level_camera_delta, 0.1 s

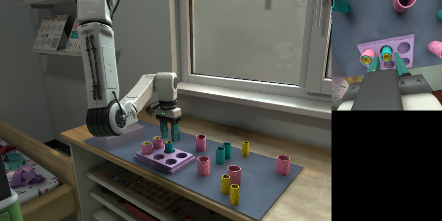R -7 451 1047, 0 100 0, 74 0 -67, 44. Base. Camera 549, -2 31 95, 100 5 0

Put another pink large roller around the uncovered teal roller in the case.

R538485514500500500514 B500500500
